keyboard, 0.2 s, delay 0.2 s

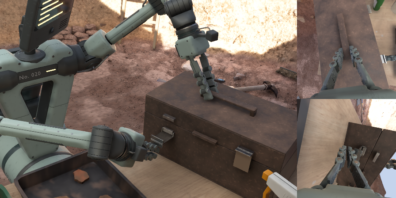R 50 641 828, 50 57 65, 34 -82 46, 5. L 202 503 934, 42 85 -32, -60 0 -80, 21. Camera 705, 3 50 87, 100 -6 0

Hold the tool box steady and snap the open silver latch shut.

R> d1 r5 z3 L> x21
